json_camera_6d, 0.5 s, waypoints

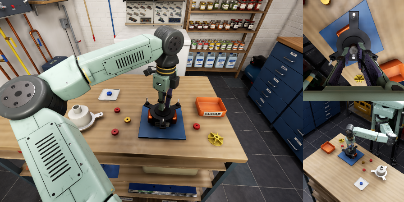R 47 14 552, 0 76 65, 54 -54 64, 19. Base. Camera 473, 0 -76 -65
{"arm": {"position": [0.047, 0.014, 0.552], "rotation": [-0.840, -0.352, 0.413, 0.543, -0.543, 0.641], "gripper": 0.019}, "base": [0.000, 0.000, 0.000]}

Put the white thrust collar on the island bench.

{"arm": {"position": [0.033, -0.036, 0.521], "rotation": [-0.840, -0.353, 0.413, 0.543, -0.544, 0.640], "gripper": 0.010}, "base": [0.000, 0.000, 0.000]}
